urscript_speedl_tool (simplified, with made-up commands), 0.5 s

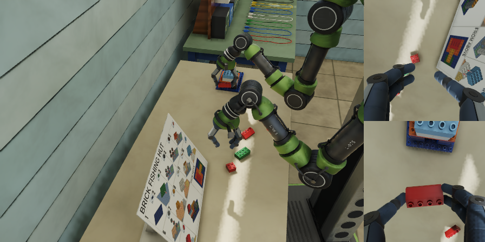R 178 872 1228, 0 100 -2, 100 0 -7, 58, tips 0 -38 145, 12 38 147, -12 37 147. L 124 804 753, 1 100 0, -100 1 -1, 35, tips 0 27 145, 12 -25 147, -12 -25 147. Base. Camera 1724, -3 67 74, 100 4 0

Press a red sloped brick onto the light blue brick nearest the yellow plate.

right: speedl(in_tool([0.222, 0.046, -0.025, -0.02, 0.01, 0.33]), a=5)
right: rq_move(168)
right: set_thumb([0.000, 0.000, 0.000])
right: set_index([0.000, 0.000, 0.000])
right: set_middle([0.000, 0.000, 0.000])
left: speedl(in_tool([-0.001, 0.000, 0.000, 0.00, 0.00, 0.00]), a=5)
left: rq_move(185)
left: set_thumb([0.000, 0.000, 0.000])
left: set_index([0.000, 0.000, 0.000])
left: set_middle([0.000, 0.000, 0.000])
set_base([0.000, 0.000, 0.000])
